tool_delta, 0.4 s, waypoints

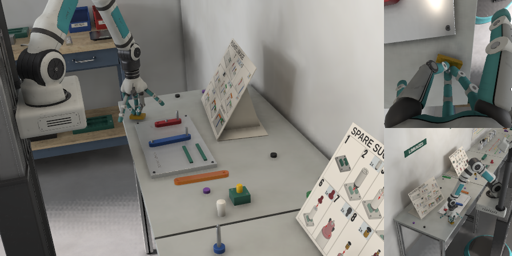R -278 766 1834, 0 100 0, -68 0 74, 4, tips 0 -9 147, 105 -34 136, 6 8 147, -7 8 147, -106 -34 135. Base. Camera 803, -3 42 91, 100 7 0

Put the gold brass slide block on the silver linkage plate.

R507451445500500516501t500522485i489503507m488483486r512484487l506502505
